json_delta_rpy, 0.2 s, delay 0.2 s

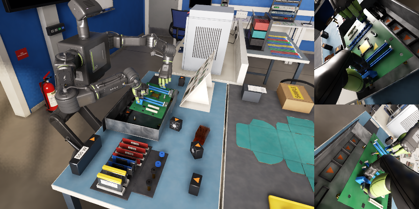R 414 -130 119, 7 -1 -100, 0 100 -1, 6, tips 14 35 124, 21 56 125, 6 56 125, -10 43 56, -22 42 51. L 494 90 119, 5 16 -99, 0 99 16, 6, tips 15 -37 124, 25 -58 125, 3 -58 125, -10 -43 56, -22 -42 51. Base. Camera 787 -1040 745, -23 80 -56, 95 30 3

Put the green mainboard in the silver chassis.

{"right": {"position": {"x": 0.8, "y": -0.3, "z": -18.1}, "grip": 0.00}, "left": {"position": {"x": 0.0, "y": -0.3, "z": -18.3}, "grip": 0.00}}
